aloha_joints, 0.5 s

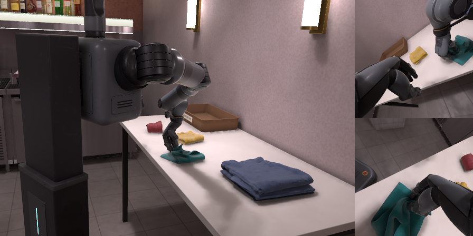R joints 82 8 -102 60 99 -52 -20, 549 88 839, -4 -46 -89, 7 88 -46, 13, tips 17 32 124, 25 62 125, 6 61 125, -14 61 121. L joints -7 62 -5 131 47 -65 24, 492 308 992, 0 0 -100, -97 25 0, 26, tips 17 -26 124, 25 -68 125, 6 -68 125, -14 -68 121. Torso joints 729. Base. Camera -556 -853 1367, 74 62 -25, 65 -76 4
[-0.118, 1.089, -0.091, 2.279, 0.821, -1.129, 0.413, 0.27, 0.017, -0.026, 0.124, 0.025, -0.068, 0.125, 0.006, -0.068, 0.125, -0.014, -0.068, 0.121, 1.437, 0.137, -1.773, 1.041, 1.730, -0.912, -0.343, 0.13, 0.017, 0.032, 0.124, 0.025, 0.062, 0.125, 0.006, 0.061, 0.125, -0.014, 0.061, 0.121, 0.729, 0.000, 0.000, 0.000]

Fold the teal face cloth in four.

[-0.118, 1.089, -0.091, 2.279, 0.822, -1.129, 0.413, 0.26, 0.017, -0.026, 0.124, 0.025, -0.068, 0.125, 0.006, -0.068, 0.125, -0.014, -0.068, 0.121, 1.427, 0.165, -1.758, 1.073, 1.734, -0.855, -0.354, 0.23, 0.017, 0.027, 0.124, 0.025, 0.066, 0.125, 0.006, 0.067, 0.125, -0.014, 0.066, 0.121, 0.729, 0.000, 0.000, 0.000]
